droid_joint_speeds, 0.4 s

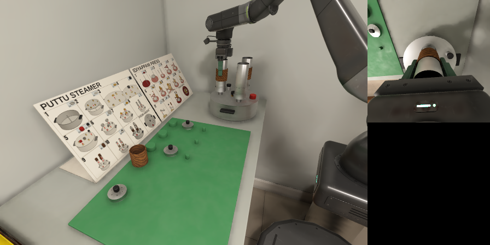R joints 18 52 48 0 80 -31, 664 -264 214, 0 0 -100, 22 -98 0, 58. Torso joints 457. Base. Camera 254 604 468, 53 -68 -50, -80 -59 -4

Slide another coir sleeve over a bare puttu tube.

[0.00, 0.01, -0.01, 0.00, 0.00, 0.00, 0.32, 0.000, 0.000, 0.000, 0.000]
